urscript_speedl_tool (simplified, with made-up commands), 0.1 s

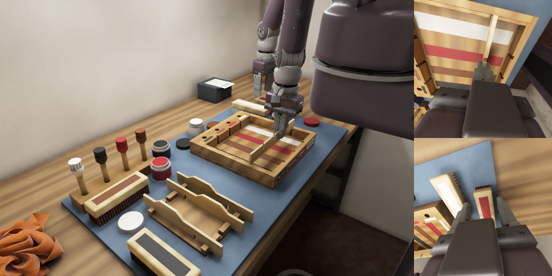R 213 380 1022, 0 100 1, 69 0 72, 62. L 210 397 711, 0 100 0, 77 0 -64, 5. Base. Camera 1276, -1 50 87, 100 2 0

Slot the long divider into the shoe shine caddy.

right: speedl(in_tool([0.000, 0.000, 0.000, 0.00, 0.00, 0.00]), a=5)
right: rq_move(87)
left: speedl(in_tool([0.014, -0.009, 0.004, 0.00, 0.00, 0.00]), a=5)
left: rq_move(255)
set_base([0.000, 0.000, 0.00])
